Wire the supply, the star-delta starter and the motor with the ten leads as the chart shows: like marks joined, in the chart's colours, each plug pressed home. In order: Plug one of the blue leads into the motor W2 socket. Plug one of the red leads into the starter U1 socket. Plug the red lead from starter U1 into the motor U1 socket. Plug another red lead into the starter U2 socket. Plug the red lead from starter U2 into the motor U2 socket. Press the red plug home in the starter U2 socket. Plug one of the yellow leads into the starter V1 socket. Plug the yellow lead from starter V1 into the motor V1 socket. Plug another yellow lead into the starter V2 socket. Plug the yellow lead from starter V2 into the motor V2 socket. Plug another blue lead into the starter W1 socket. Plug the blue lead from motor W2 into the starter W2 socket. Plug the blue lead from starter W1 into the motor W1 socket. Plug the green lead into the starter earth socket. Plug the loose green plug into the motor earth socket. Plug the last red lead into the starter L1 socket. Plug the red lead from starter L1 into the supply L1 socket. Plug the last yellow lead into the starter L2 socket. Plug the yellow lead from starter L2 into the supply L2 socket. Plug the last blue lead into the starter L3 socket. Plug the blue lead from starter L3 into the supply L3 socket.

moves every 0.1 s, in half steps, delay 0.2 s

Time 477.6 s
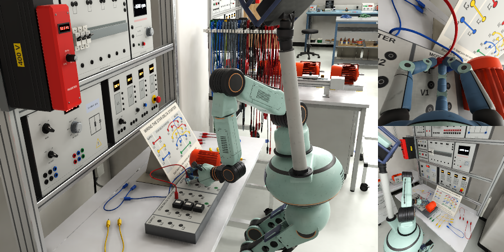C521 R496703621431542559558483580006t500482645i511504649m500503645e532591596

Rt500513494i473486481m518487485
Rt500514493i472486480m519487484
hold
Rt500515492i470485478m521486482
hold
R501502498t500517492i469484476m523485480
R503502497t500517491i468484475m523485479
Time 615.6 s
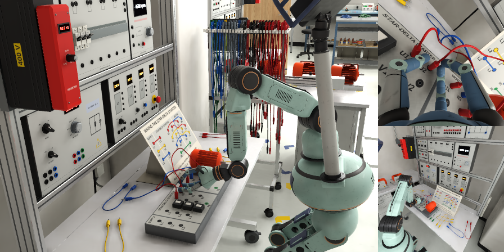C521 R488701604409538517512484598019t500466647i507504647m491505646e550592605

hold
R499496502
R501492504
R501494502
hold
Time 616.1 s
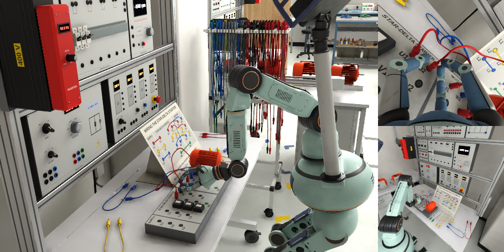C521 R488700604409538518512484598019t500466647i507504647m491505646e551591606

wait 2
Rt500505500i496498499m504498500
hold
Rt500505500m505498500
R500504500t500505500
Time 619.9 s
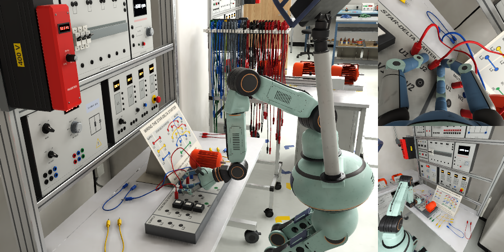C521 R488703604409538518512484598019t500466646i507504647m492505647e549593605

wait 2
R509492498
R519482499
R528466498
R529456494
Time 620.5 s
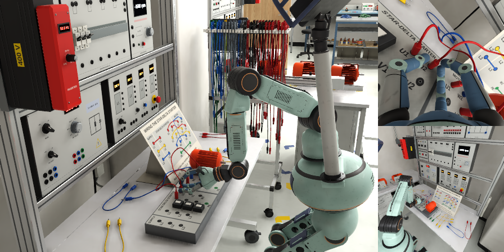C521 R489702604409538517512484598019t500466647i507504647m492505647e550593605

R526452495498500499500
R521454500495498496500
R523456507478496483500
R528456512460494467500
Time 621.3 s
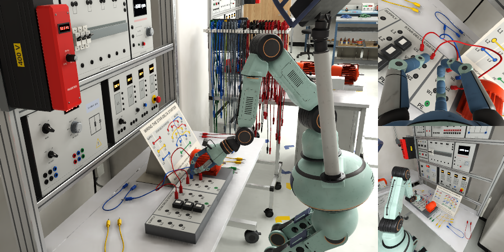C521 R502683606422562499506510599019t500466647i507504647m492505647e571564619

R546458526486500442500
R548458529494502438500
R546460528501500434500
R547462533507500433500
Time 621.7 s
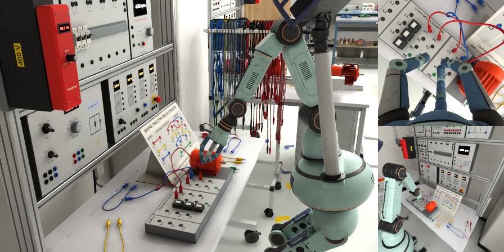C521 R515674612457589487513520597019t500466647i507504647m492505647e595551630

R551462540517498442500
R557464548521496456500
R565470567514496475500
R570478586
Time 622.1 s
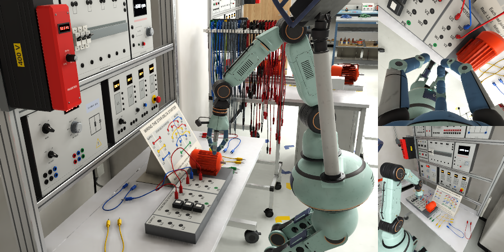C521 R527666621496600498516503599019t500466647i507504647m492505647e598550631

R568494602503500497500
R558512605
R550532607
R544546605
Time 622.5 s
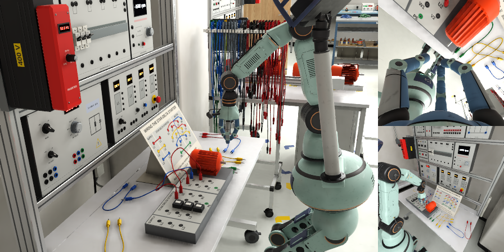C521 R542664642499600499516501599019t500466647i507504647m492505647e608547633

R538558605
R532566601
R529570598
R527574598
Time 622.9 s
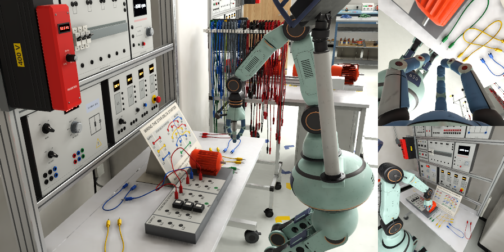C521 R550676664500600499516501599019t500466647i507504647m492505647e602549638

R527576598
R527576598
R528578596
R525578591
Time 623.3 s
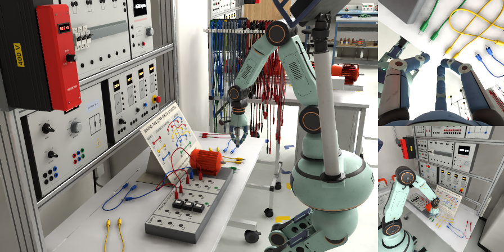C521 R555692685500600499516501599019t500466647i507504647m492505647e590557653

R518564566
R512548537
R506528516
hold
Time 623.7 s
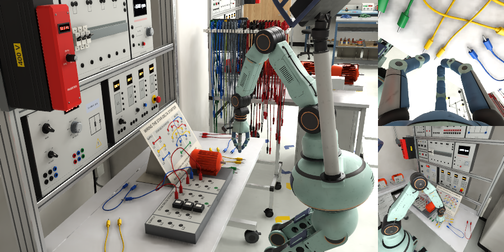C521 R559706699500600499516501599019t500466647i507504647m492505647e583566666

hold
hold
R512522502500498500500
R524542505
R517544505500498500500
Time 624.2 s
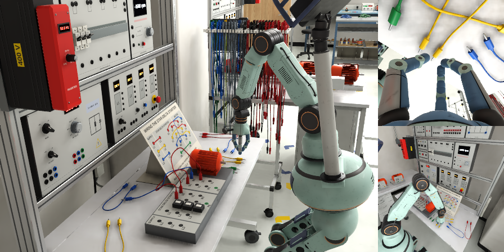C521 R559707700500600500516500599019t500466647i507504647m492505647e583567667

R506536502
R500524500
R500514500
hold
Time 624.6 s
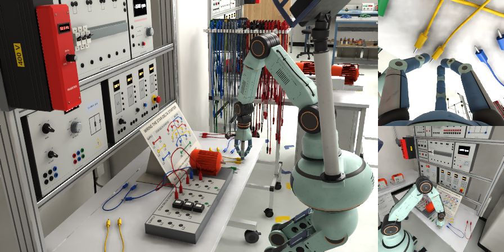C521 R563716700500600500514500599019t500466647i507504647m492505647e580573673

R498502499
R491500502
R482500503
R479500502
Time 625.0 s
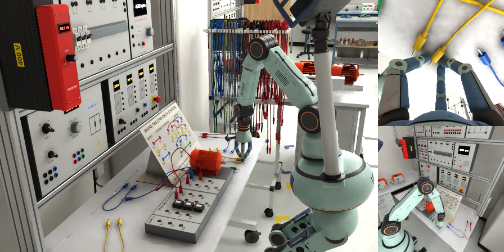C521 R563717700500600500514500599019t500466647i507504647m492505647e579574674

R479500502
R478500504
R480500504
R489504503
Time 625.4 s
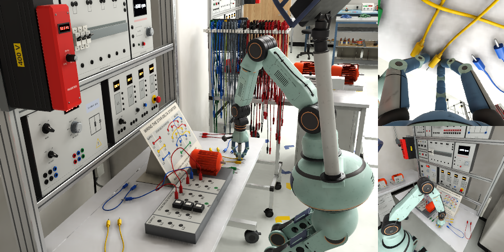C521 R558717701500600500514500599019t500466647i507504647m492505647e577575673

R496510499
hold
hold
Rt500505500i497498500m504498500
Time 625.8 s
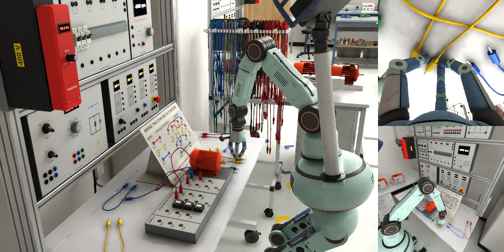C521 R556718701500600500514500599018t500466646i507504646m492505646e576576673

hold
R500510500
R501512498t500505500m504498500
Rt500505500
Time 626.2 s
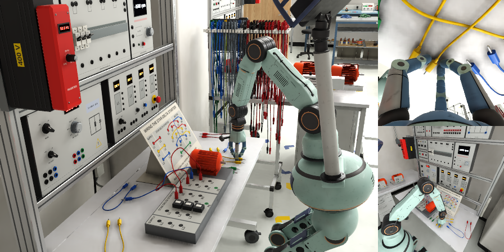C521 R556718701500600500514500599014t500470646i506503647m493504647e576576673

Rt500505500
R501508498t500505500
R501506498t500505500
R501502498t500501500
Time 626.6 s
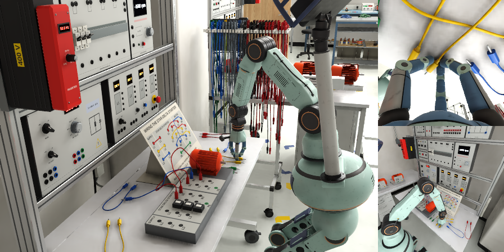C521 R556718701500600500514500599009t500476647i506502647m494503647e576576673

R499498498t500504498i492497496m507496496
R501492498t500508496i487494492m512493492
R500484500t500510495i484492489m516491489
R500476500i485493490
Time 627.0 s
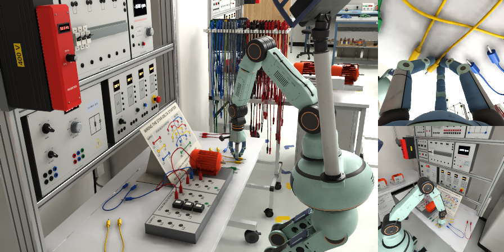C521 R556717701500600500514500599008t500478646i506502647m494503647e576575673

R500472500t500510496i484493490
R500468500
R500470500
R500482500
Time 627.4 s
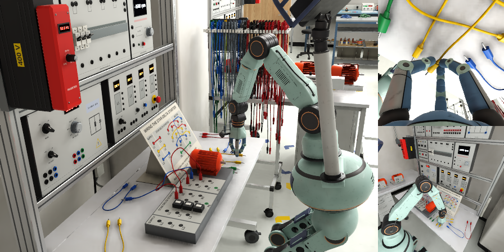C521 R556711701500600500514500599006t500479646i505501646m494502647e579571670

hold
hold
hold
R501468498t500514494i479490485m521489485
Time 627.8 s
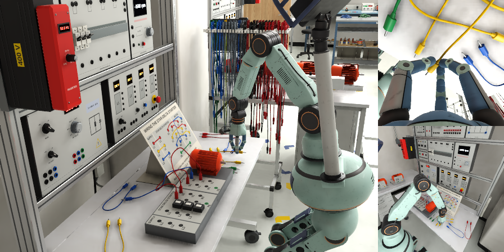C521 R556708701500600500514500599006t500479646i505501646m494502647e580569668

R499434496t500516493i477489483m524487482
R499404489
R498386485i477489483
R498374479500500500500t500516492
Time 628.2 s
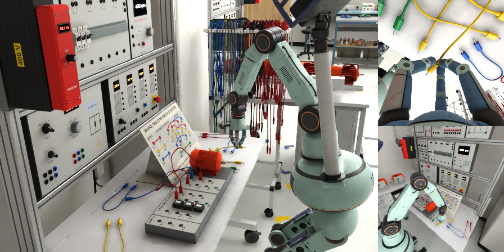C521 R556699700500600500514500599005t500480646i505500646m495502647e584565665

R497368474
R496368472501500502500
R496366472503500503500
R497368474503500503500
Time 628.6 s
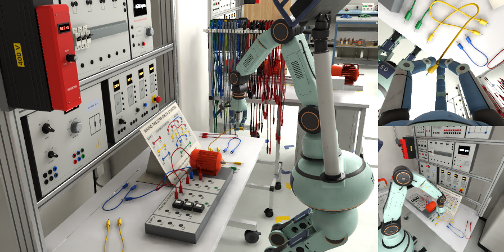C521 R555667695498600502514499599005t500480645i505500646m495503647e602550644

R499366477503500505500
R498368485503500505500
R498364493503500505500
R499366498503500505500
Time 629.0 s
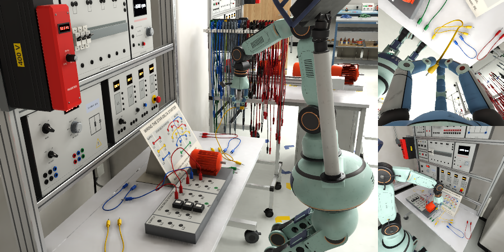C521 R555642690495600505514496599005t500480645i505500646m495503647e613546633

R498366499503500505500
R498362499503500503500
R500362500503500503500
R500360500
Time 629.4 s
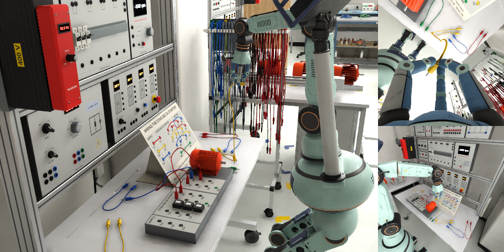C521 R555608690491599508515494599005t500480645i505500646m495503647e622545624

R498364499501500502500
R498370501
R498382501
R498410501
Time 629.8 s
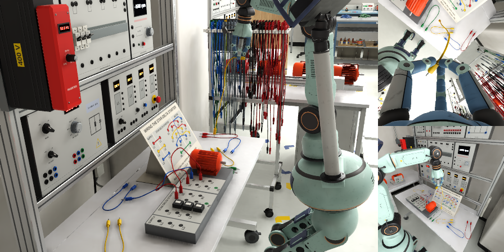C521 R555578690488599510515492599005t500480645i505500646m495503647e619545626

R499440502
R499466502
hold
R498498499
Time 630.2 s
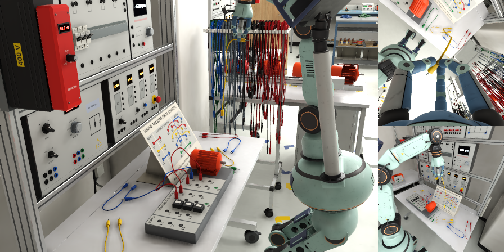C521 R555564690488599509515492599005t500480645i505500646m495503647e615546630

hold
hold
hold
hold
